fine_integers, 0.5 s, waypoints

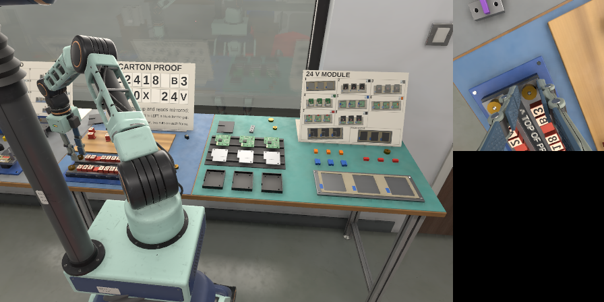R 436 462 47, 1 0 -100, 98 -17 1, 31. Base. Camera -451 -235 746, 80 10 -59, 11 -99 -2
43610,46229,4667,24027,20179,137,3081,0,0,0

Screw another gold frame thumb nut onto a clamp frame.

43566,46253,13859,24027,20184,151,3082,-14,-5,3
